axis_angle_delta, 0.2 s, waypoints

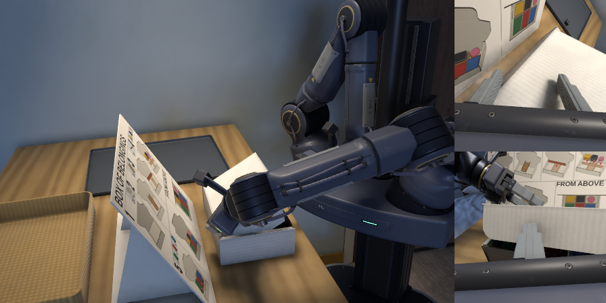R 380 -71 117, 92 -38 -10, -38 -92 0, 0. L 521 -137 89, -44 -69 -58, -84 9 53, 77. Base. Camera 1140 402 586, -70 -59 -40, -63 78 -4

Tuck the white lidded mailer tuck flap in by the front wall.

right position: 0.7 -0.6 -1.0; gripper: 0.0
left position: -0.1 0.1 0.0; rotation: -0.68 -0.73 -0.02 2.1; gripper: 7.6
base: 0.0 0.0 0.0
